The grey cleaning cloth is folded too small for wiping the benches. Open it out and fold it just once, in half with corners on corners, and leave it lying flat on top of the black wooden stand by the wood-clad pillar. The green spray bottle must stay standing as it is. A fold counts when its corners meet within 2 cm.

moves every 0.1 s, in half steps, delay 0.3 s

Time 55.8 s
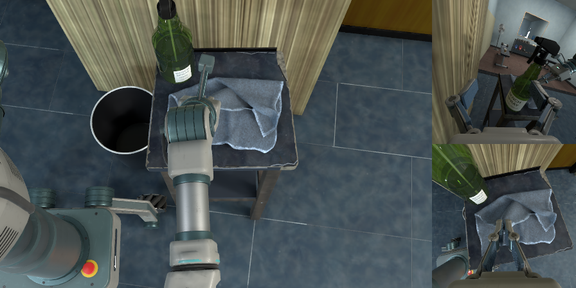C571 R492711347511582556598500480002e483666237 L452689411598507482485473405096e340723382

R464528475500530500500
R471534469500530500500e500508506
R474536468500528500500e500510506
R478534467500524500500
R483532467500520500500
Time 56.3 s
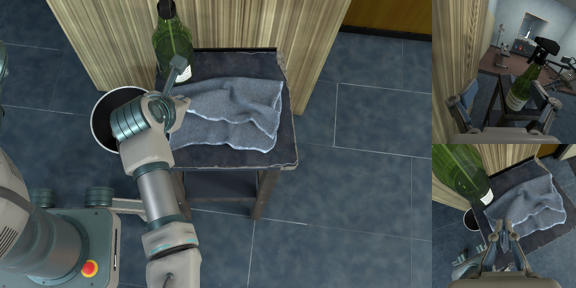C571 R480712346526582551589500455002e482663240 L452689411598507482485473405096e340723382

R488530470500518500500
R491528474498516501500
R494522477498512501500
R494514485500506500500
R496504493500504500500
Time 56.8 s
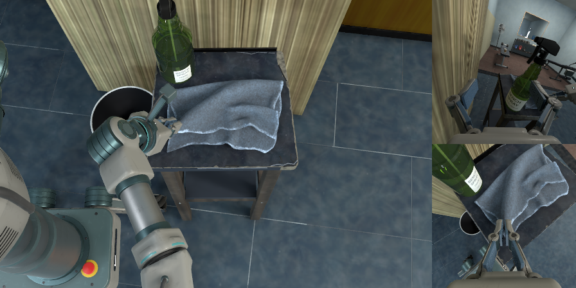C571 R475722338536582545578500437002e483668239 L452689411598507482485473405096e340723382

hold
hold
R499502496
R498506492500500500510
R495512491502500499504
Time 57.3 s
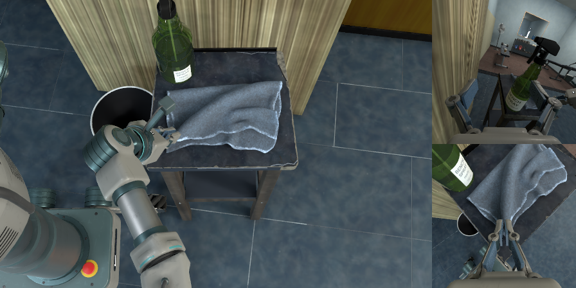C571 R474726335539582542573500432002e483670239 L452689411598507482485473405096e340723382

R495514489502500499510
R495510491
R496502493500500500521
R496488495
R496476493499498498504
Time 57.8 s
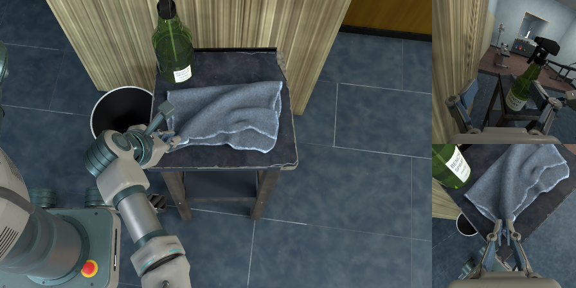C571 R474729333539582542573500432004e483672237 L452689411598507482485473405096e340723382

R503464489500494500500e502470485
R515460486500486500500
R536466486500476500500
R552474485500468500500
R562478483500464500500
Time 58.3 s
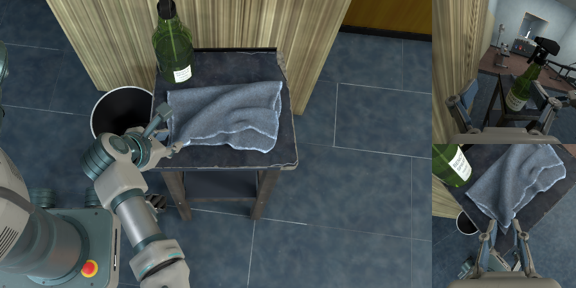C571 R474725331538582543575500434028e483669235 L452689411598507482485473405096e340723382

R564480482500464500500
R564480484500462500500
R565482486500462500500
R566488490502462499500
R567494494502462499503
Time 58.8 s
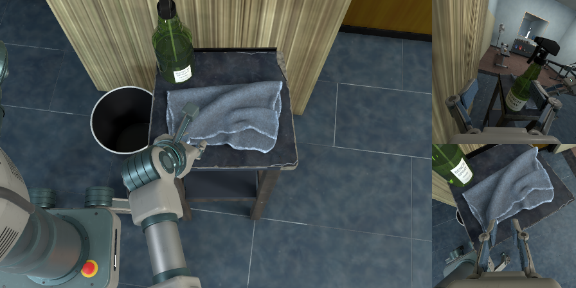C571 R487719328525582551590500457028e483664221 L452689411598507482485473405096e340723382

R570502499500462500500
R571506503500460500504
R571508507499460498500
R569510508499462498500
R566508506499464498500
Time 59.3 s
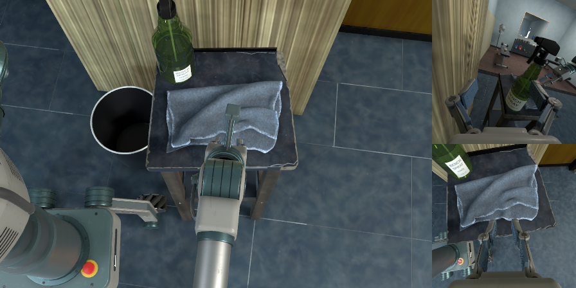C571 R506717326505582557600500491031e482667218 L452689411598507482485473405096e340723382

R561508504501466498500
R547506504501474498500
R530502502499484498503
R512498499499492498500
hold
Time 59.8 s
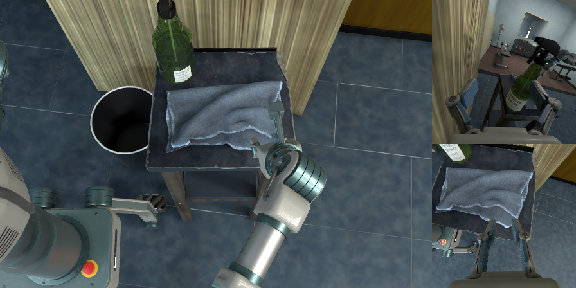C571 R525720328485582556597501526032e483675235 L452689411598507482485473405096e340723382

hold
hold
hold
hold
hold
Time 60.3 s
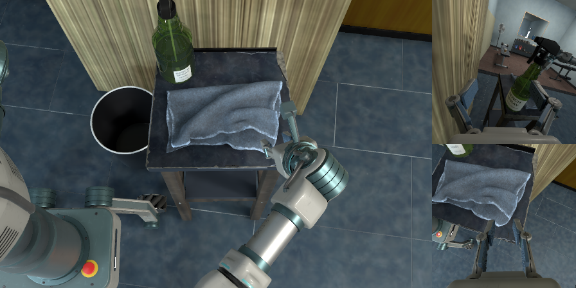C571 R529721328480582554594500533035e482675242 L452689411598507482485473405096e340723382

hold
R495498497
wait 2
R498496499
hold
R495496497
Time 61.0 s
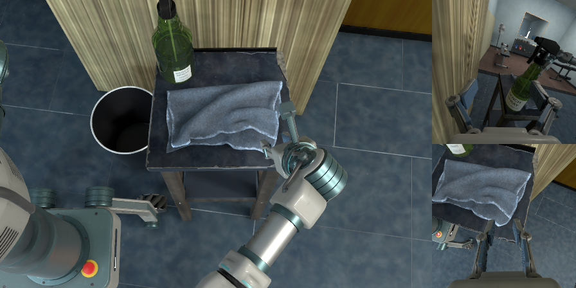C571 R529721328481582554594500533035e482675242 L452689411598507482485473405096e340723382

R484496496
R471496492
R453498488
R440498486
R447496488
R462496490
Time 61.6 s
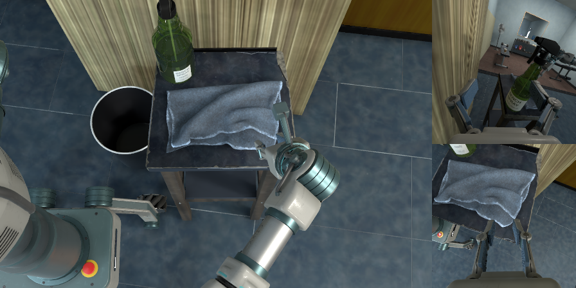C571 R525721328481582554594500533035e482676238 L452689411598507482485473405096e340723382

R479496493
hold
hold
hold
R497496503500508500500
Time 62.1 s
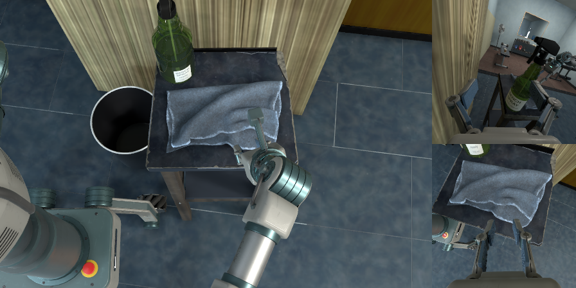C571 R515721325481582554594500533035e483676228 L452689411598507482485473405096e340723382

R498496509500516500500
R499496513500526500500
R500496515500534500500
R500494515501536498500
R499494517501536498500
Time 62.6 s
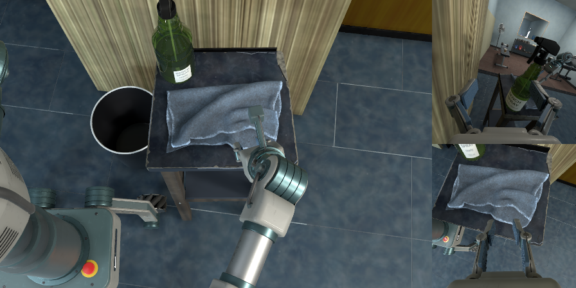C571 R515721327485582555597500525035e483676227 L452689411598507482485473405096e340723382

R499494517500536500500e502472508
R499496517500536500500
R500496516500538500500
R499494517502538499500
R499494517502538499500
